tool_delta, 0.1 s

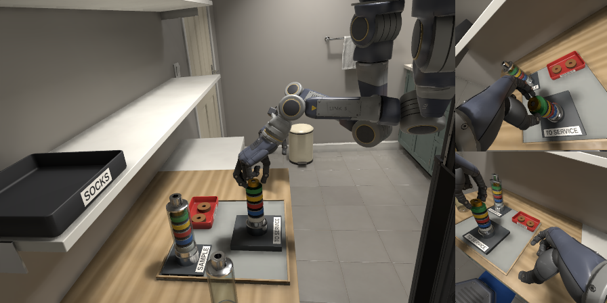R 116 452 995, 2 91 -42, -100 0 -5, 45, tips 15 6 125, 15 87 125, 6 44 74, -10 40 66, -21 39 59. L 32 429 762, 0 100 1, 99 -1 12, 39, tips 15 -20 124, 23 -74 126, 7 -73 125, -10 -41 66, -22 -40 59. Base. Camera 632, -4 40 92, 99 10 0

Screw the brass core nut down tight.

R500500500500500500499t501500500i500500500m500500500r500500500l500500500 L501498499500500451499t501499500i500499500r500500500l500500500 B500500500
